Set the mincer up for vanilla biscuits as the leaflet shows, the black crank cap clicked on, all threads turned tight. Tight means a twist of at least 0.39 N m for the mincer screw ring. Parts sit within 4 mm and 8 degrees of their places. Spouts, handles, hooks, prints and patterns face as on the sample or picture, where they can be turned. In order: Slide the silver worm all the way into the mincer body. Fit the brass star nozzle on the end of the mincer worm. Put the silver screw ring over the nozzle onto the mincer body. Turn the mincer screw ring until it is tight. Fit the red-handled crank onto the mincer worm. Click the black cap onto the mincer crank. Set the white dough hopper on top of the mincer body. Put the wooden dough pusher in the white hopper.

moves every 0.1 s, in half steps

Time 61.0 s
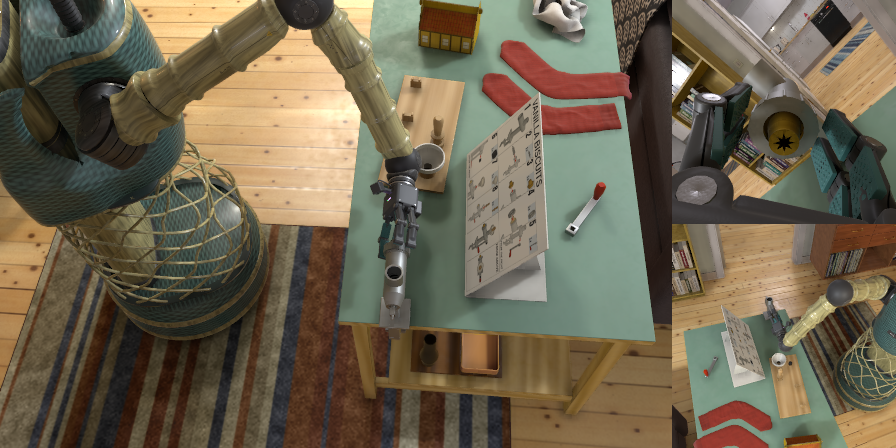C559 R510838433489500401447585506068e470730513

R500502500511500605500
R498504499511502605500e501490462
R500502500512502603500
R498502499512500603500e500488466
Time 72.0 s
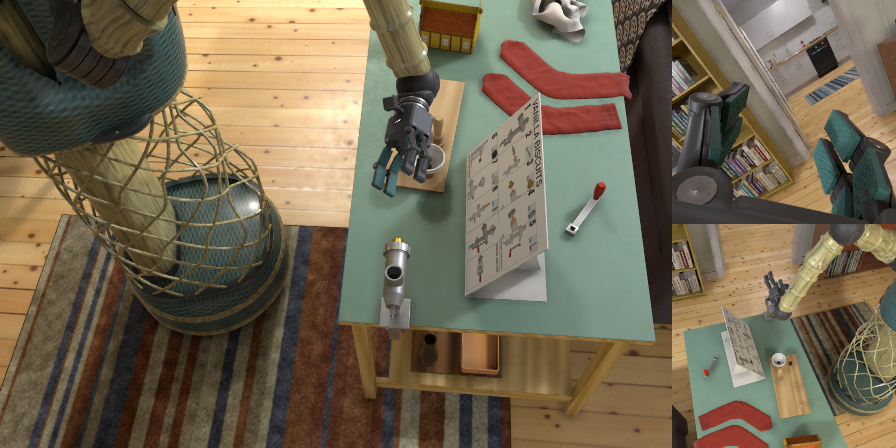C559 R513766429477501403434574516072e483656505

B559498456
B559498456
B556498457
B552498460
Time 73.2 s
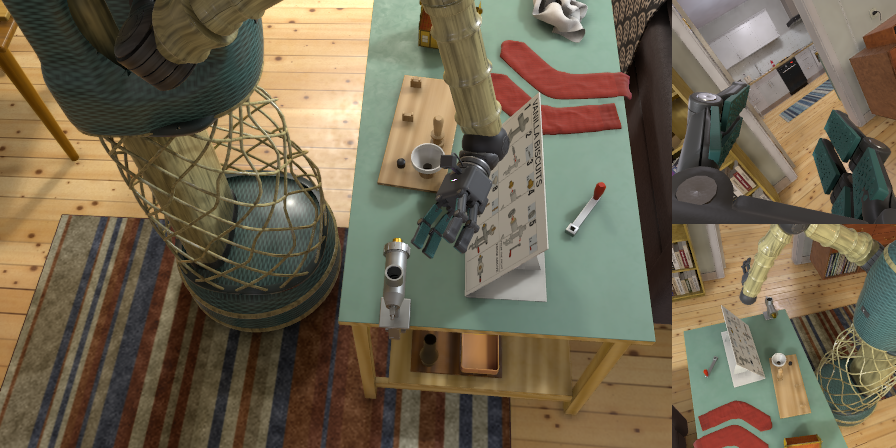C559 R528766396456501410440574530072e515656477

hold
hold
hold
hold
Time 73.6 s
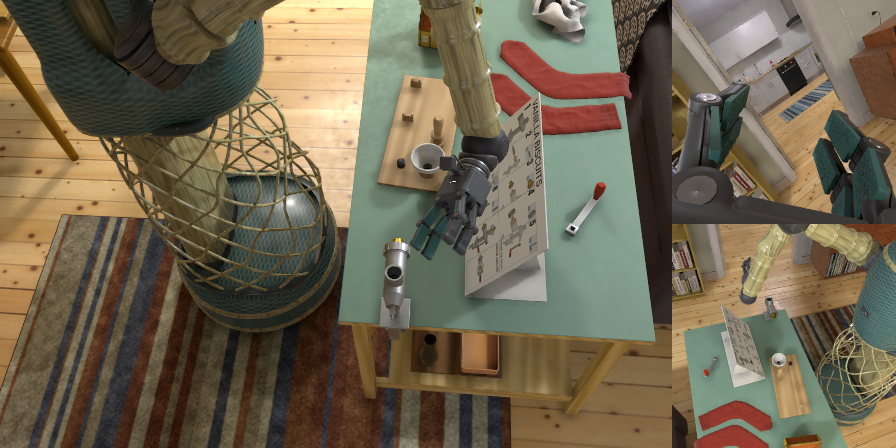C559 R527766396456501410440574531072e515656476

hold
hold
R507490504503500499500
R519478507505498498468
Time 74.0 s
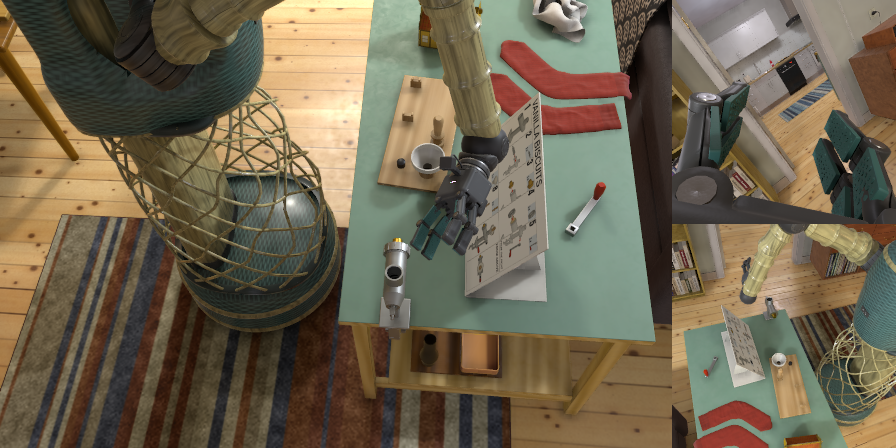C559 R527766396456501410440573531072e514656476

R545474514513496496500
R570482521523494494500e470458480
R596500527531492491500e473466466
R609516529535490489500e483482460
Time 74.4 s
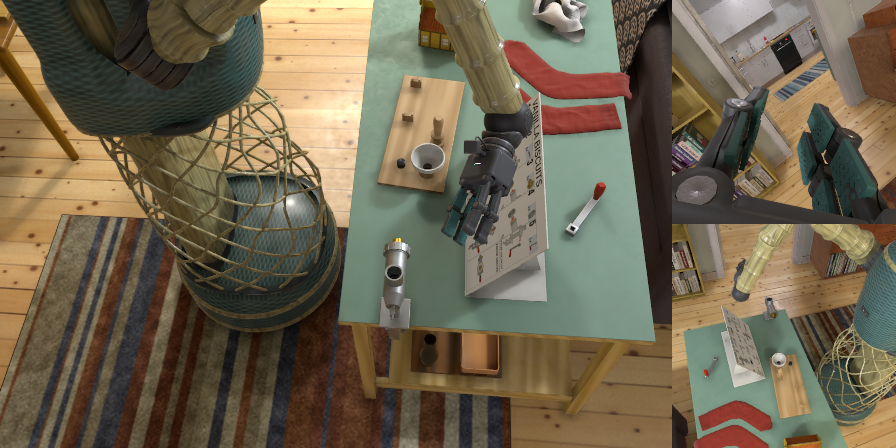C559 R542762400460518410441570540040e509648473

R617522531537490490500e491492457
R618524534537490490500e495500453
R616530537538488488500e498508452
R613532538540488489500e501514451
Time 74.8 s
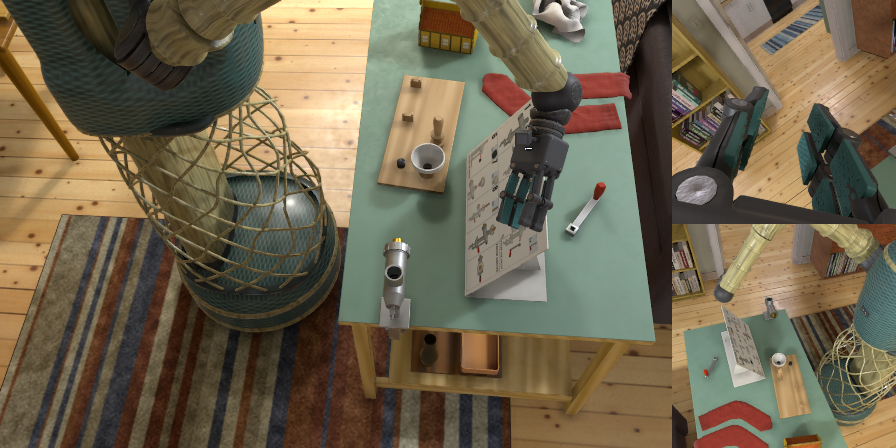C559 R567767408468544416443562554040e509649463

R609536543540488489500e504522448
R606542548540488487500
R600554554543488486500
R593560559543488486500
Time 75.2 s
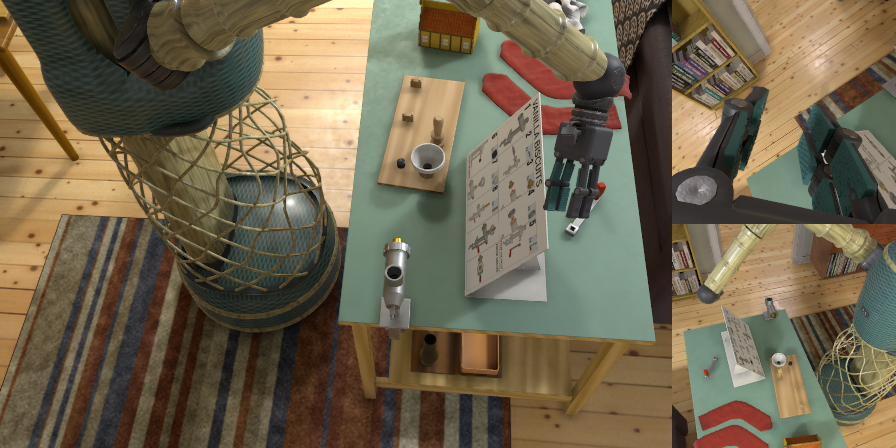C559 R590775418479570431443549566040e512657453

R580568566542486488500e512546450
R571576571542486488500e512550450
R558584575541488485500e512552455
R547590578540490487500e512554459
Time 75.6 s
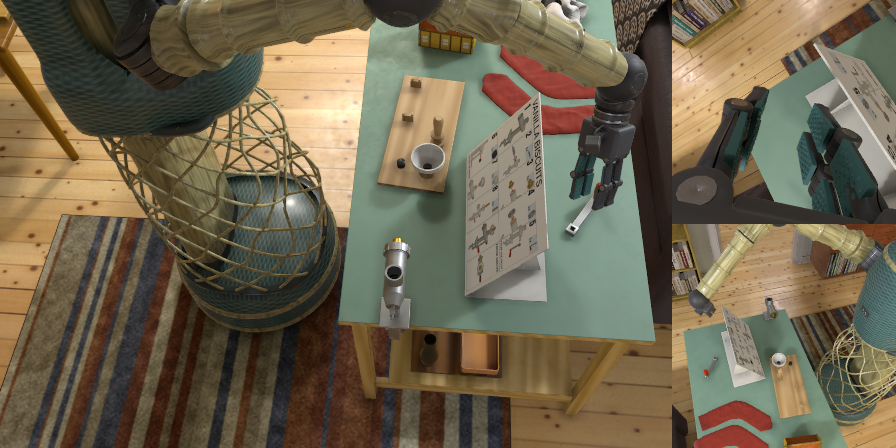C559 R606789433491588454441532574040e515668444

R537594580540490487500e512558459
R533598576540488487500e511564456
R527606570540488487500e511574452
R524608562540490489500e509584448
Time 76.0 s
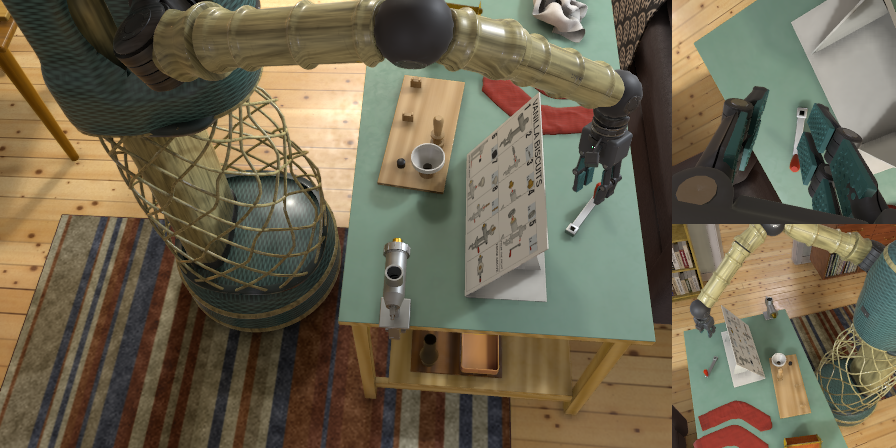C559 R614809449502598481437516576040e519683436

R518610552540490489500e504590444
R514606539535490489500e498592443
R509584522528492490500e494574452
R503558511519496494500e494552468
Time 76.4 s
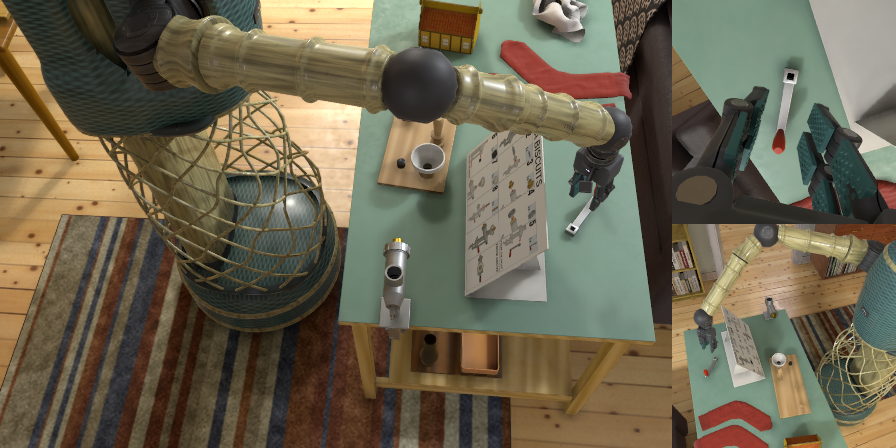C559 R618829458509600505432502573040e520702427

R500530504511498497500
hold
hold
hold
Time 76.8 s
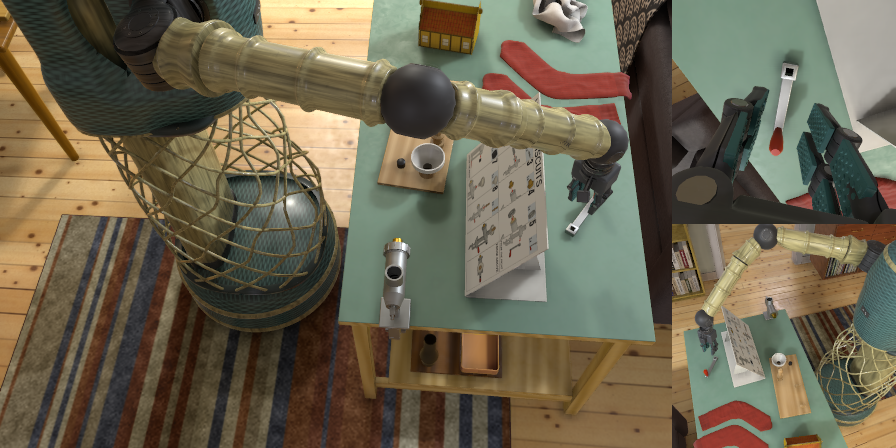C559 R618833458510599510432500573040e519706424

R500514500500498500500
R499530502500496500500
R499550502500494500500
R499564502500492500500
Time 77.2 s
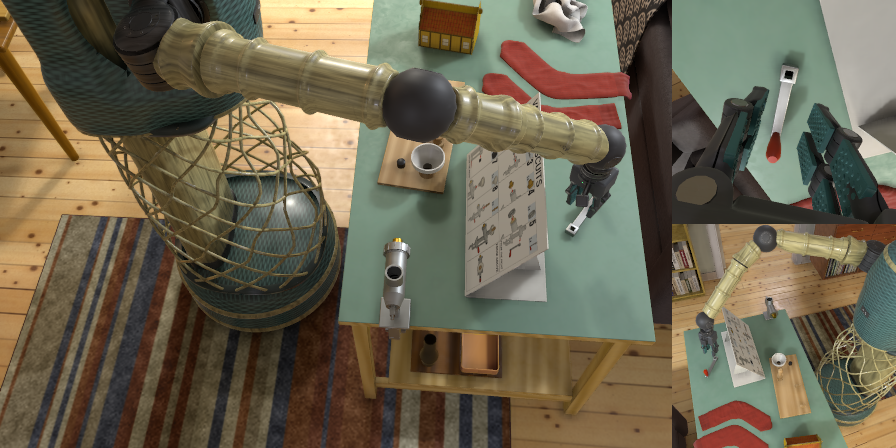C559 R618838458510599510430500571040e520710425

R497576501500490500500
R497576501500490500500
R497568501500492500500
R499558502499494497500
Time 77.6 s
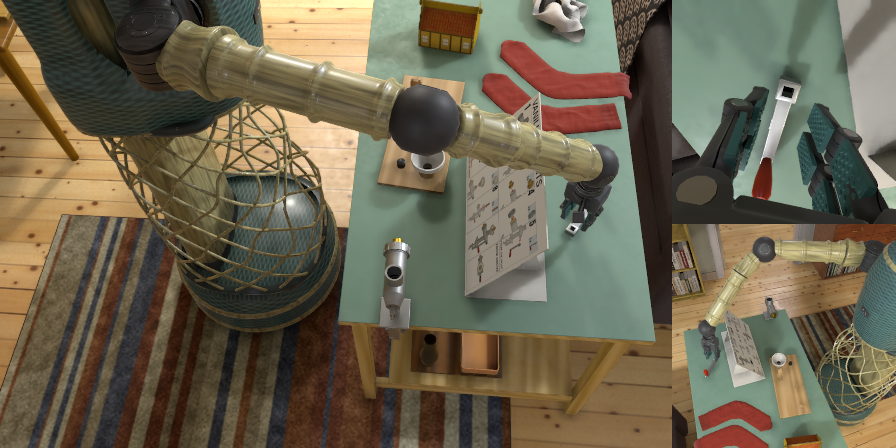C559 R617852458509599511425499567040e522722427

R501548503499496497500
R501536503e502532501
R500524500
R499516497500500500500
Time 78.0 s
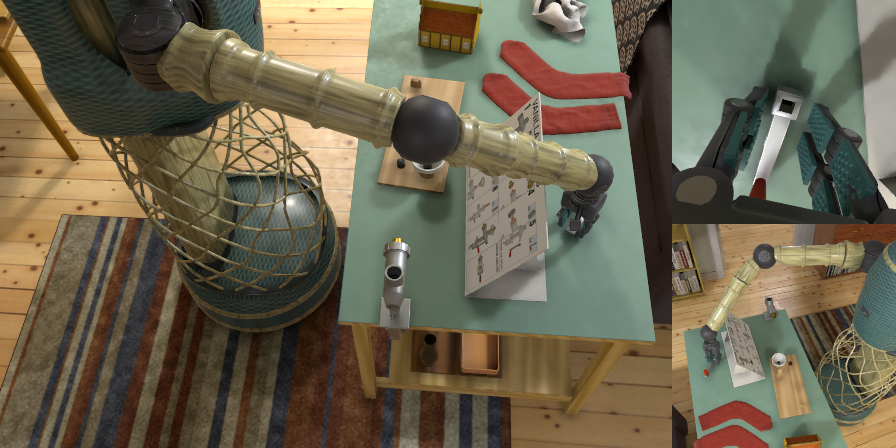C559 R617861459509599511424500565040e523729428

R500508500
hold
hold
R500500500500500500460
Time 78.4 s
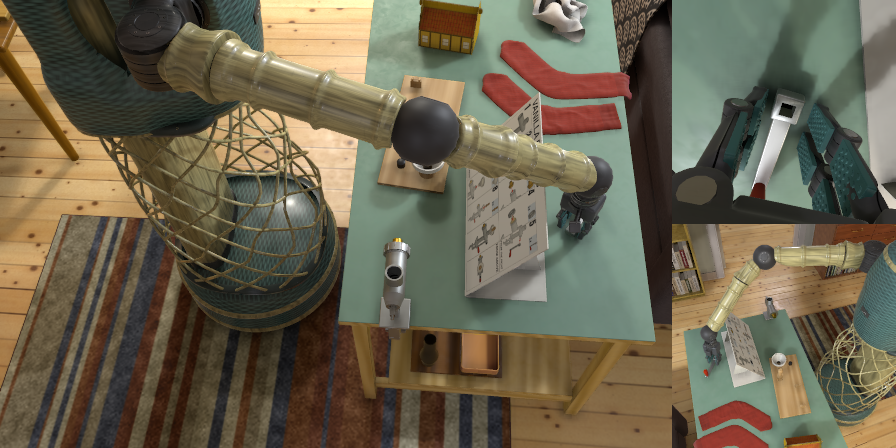C559 R617863459509599511424500565040e523730429

hold
hold
hold
hold
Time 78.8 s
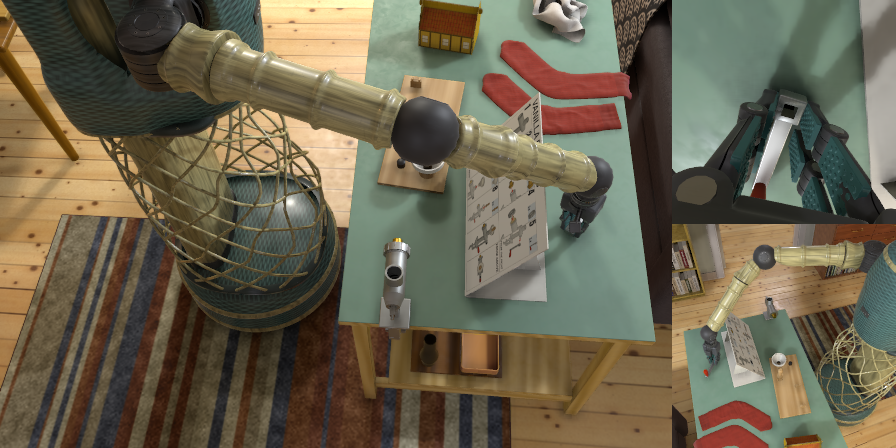C559 R617863459509599511424500565023e523730429

hold
R500488500
R500470500
R502444501
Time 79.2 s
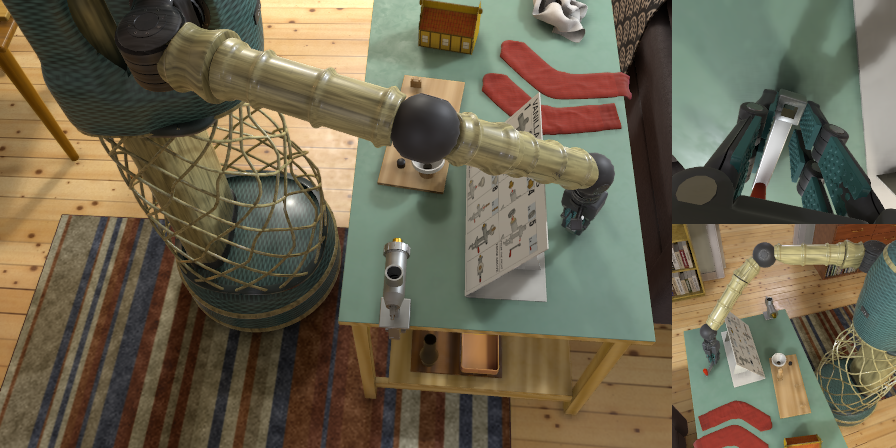C559 R617858458509599511424500565023e522727428

R500426500
R499412497
R497408494502502501500
R496410482505504503500e474442459
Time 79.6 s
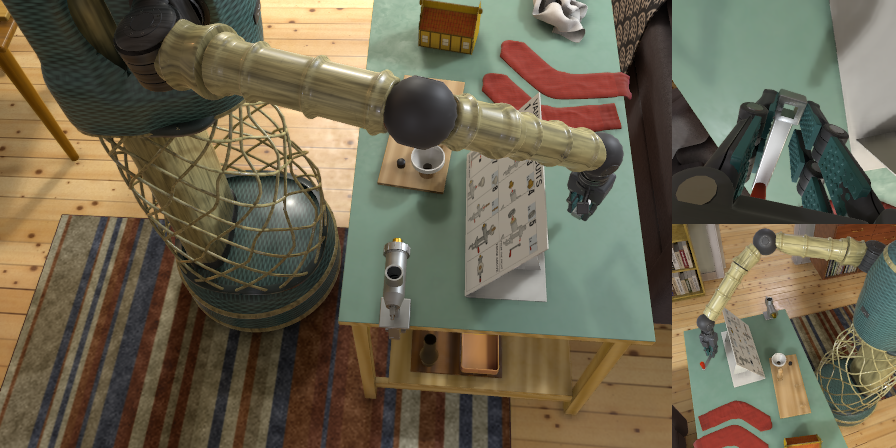C559 R617839457509599511424500565023e520713424

R494416468509506505500
R490424445512510506500
R486434423518516509500
R480450404522520509500
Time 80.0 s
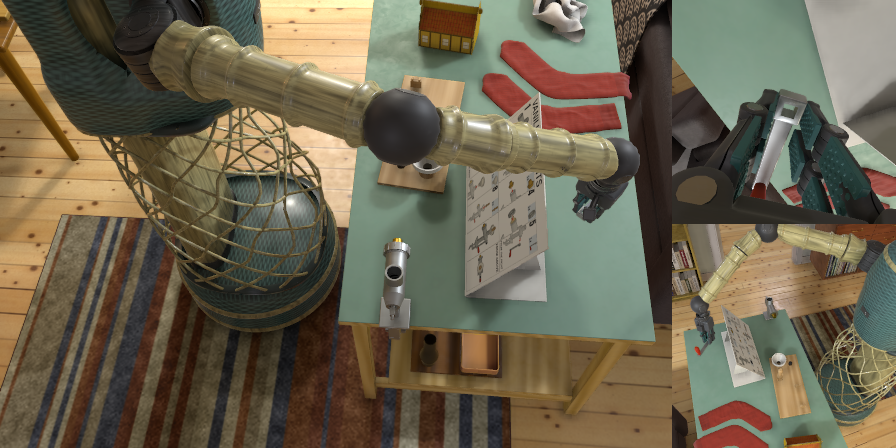C559 R615823444506598521431489571023e512705412

R477466389526522511500
R472482380528526512500e446540418
R468494380528528515500
R458500386527528518500
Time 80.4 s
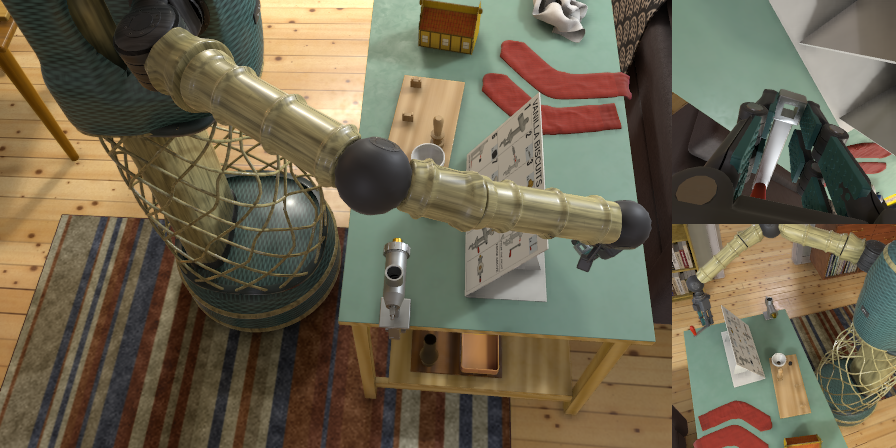C559 R608820418502592539448468579023e501712396

R448502396527530523500
R436508411524532528500
R428510422524532533500
R422514433523532534500
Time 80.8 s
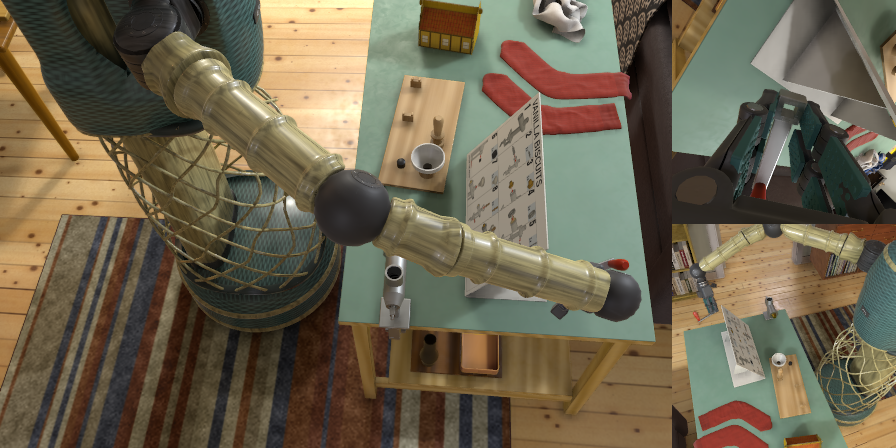C559 R594821399494583556477444580023e492719386

R418518444520530535500
R415520456519530537500e460526464
R414520462518528539500
R412522466517528540500
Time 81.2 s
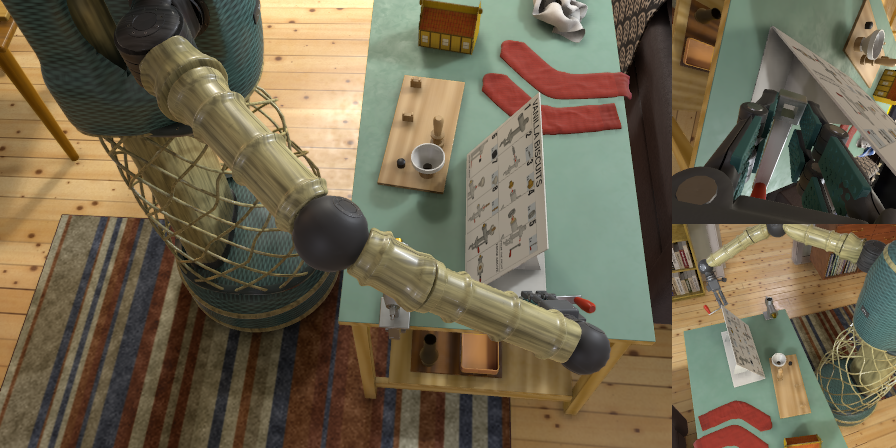C559 R576825389487571569511432572023e484725379

R411524472517528540500
R408524477517526540500
R405524480515526541500
R405524483515526541500
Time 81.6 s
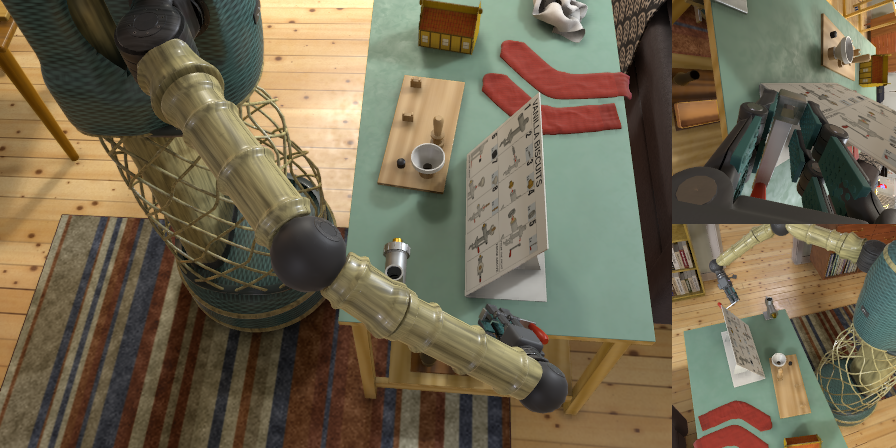C559 R558830384483559579542432560023e475728373

R405524484516526542500e450518470
R406526485516526542500e446522470
R406526485516526542500
R406526485515526541500
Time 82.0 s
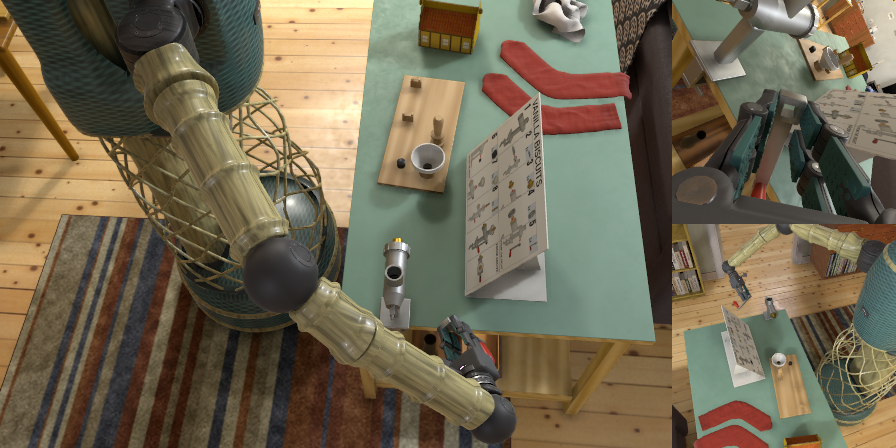C559 R535836380484541590576447538023e464733366

R409524484516526540500
R410524487517526540500
R412524491517526540500
R420522497516526540500
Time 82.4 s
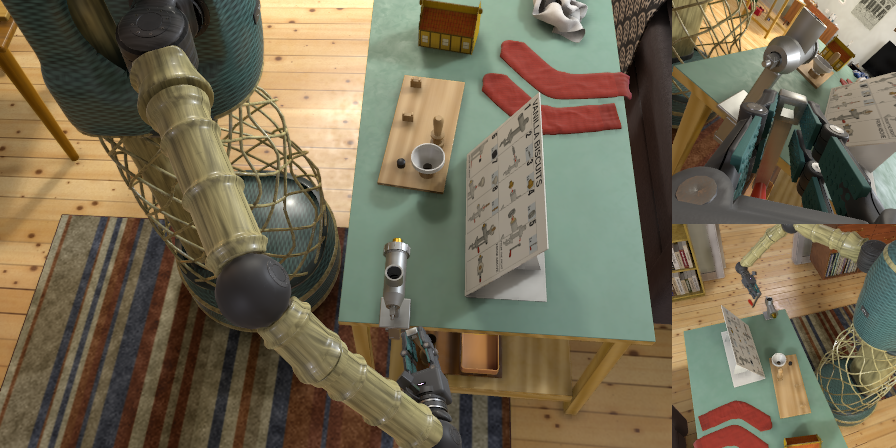C559 R516841378492526596594470516023e453736362

R430518504516528540500
R445514514515530537500
R460512520512528533500
R476508521509522525500
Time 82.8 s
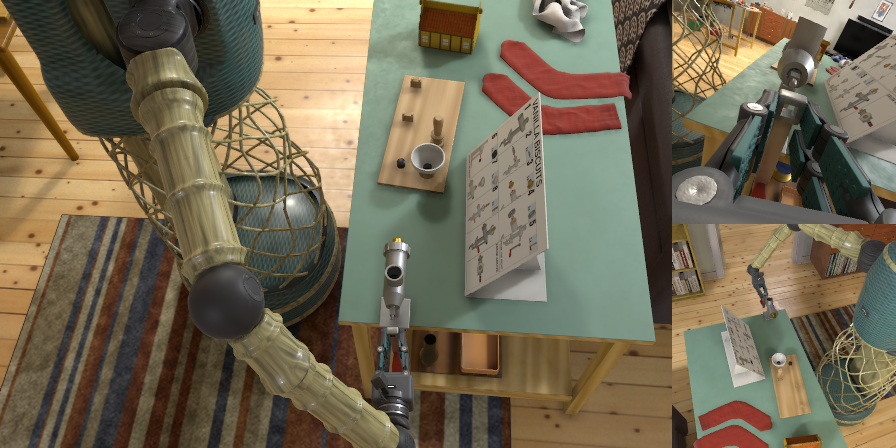C559 R505844381507516599600495493023e442737358

R489504517506514514500e467500490
R495502509503508506500e479500493
hold
hold
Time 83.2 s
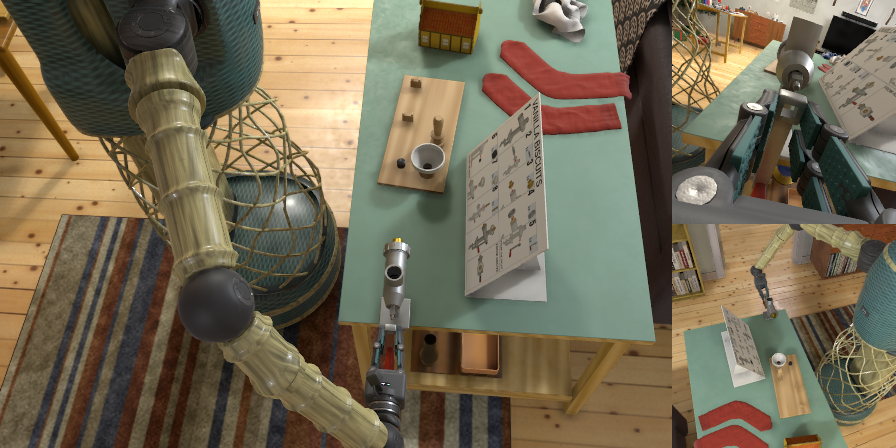C559 R504844382512513598599500488023e439737357

hold
hold
hold
R501500503
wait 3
R501498503
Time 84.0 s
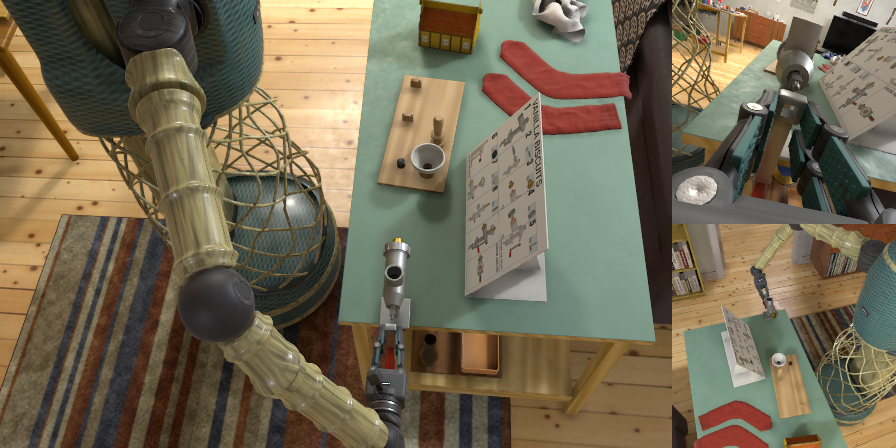C559 R504844382512514598599500488023e439737357

R501496503
R500494504
R502492505501500503500
R502490505
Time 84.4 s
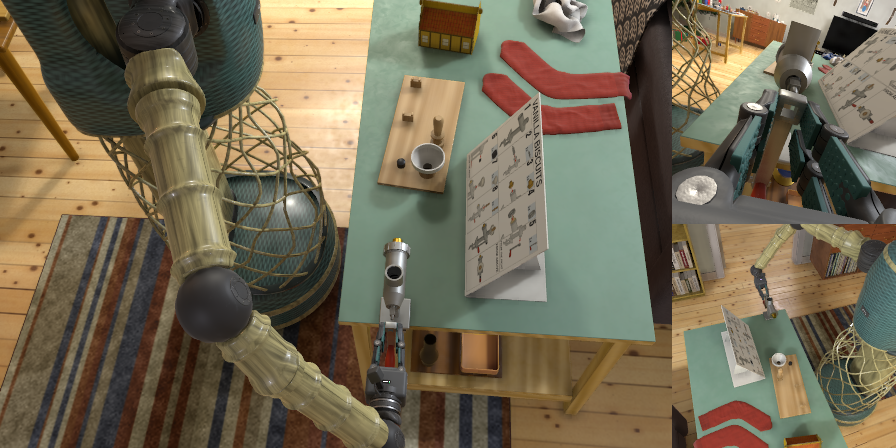C559 R505842383511513598599501488023e438736357

R502492505502500501500
R503494508502500501500
R503496511
R501498512
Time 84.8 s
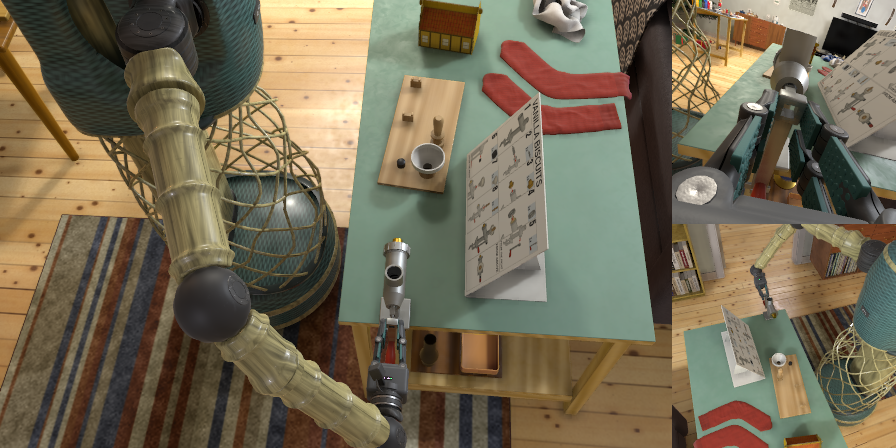C559 R505841384511513599599502489023e437735357

R501500512
R501502512
R501502512
R501500512
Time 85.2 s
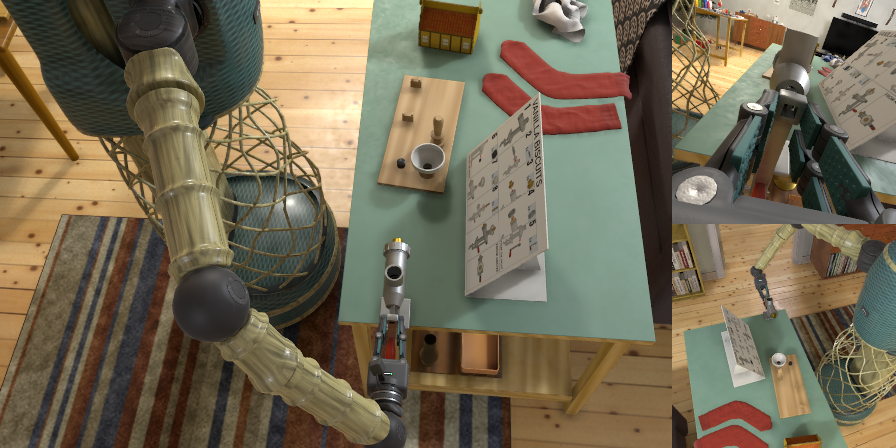C559 R505841387511513599599502489023e437735356

R500500513
R502502514
R503502513
R501500512
